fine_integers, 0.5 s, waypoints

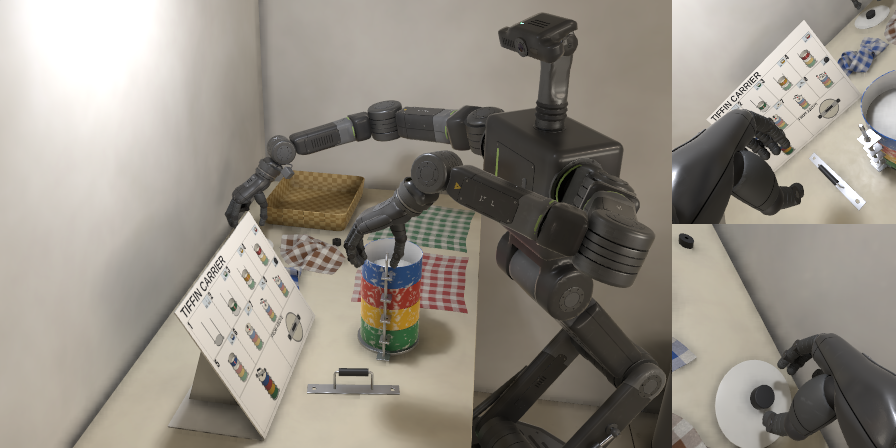R 569 -507 80, 0 0 -100, 100 9 0, 55, tips 15 12 124, 24 82 126, 6 82 125, -10 40 66, -22 39 59. L 458 164 304, 0 -1 -100, -78 62 0, 45, tips 15 -17 124, 21 -77 125, 4 -77 125, -13 -77 121, -28 -79 109. Base. Camera 901 1257 954, -28 -85 -44, -95 31 0
56871,-50723,7961,21135,23226,70,5481,1500,1215,12430,2368,8174,12558,594,8218,12530,-1003,4002,6599,-2161,3931,5899,45784,16440,30370,13631,-28247,49,4518,1505,-1667,12399,2111,-7679,12512,371,-7690,12544,-1283,-7719,12145,-2758,-7941,10875,0,0,0

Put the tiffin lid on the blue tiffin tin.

56938,-50935,2869,21147,23220,65,5504,1514,1202,12430,2374,8193,12559,596,8158,12483,-1010,3984,6633,-2123,3928,5893,45776,16431,30358,13630,-28253,61,4563,1494,-1589,12444,2114,-7685,12510,374,-7702,12545,-1280,-7725,12141,-2814,-7899,10914,5,20,0
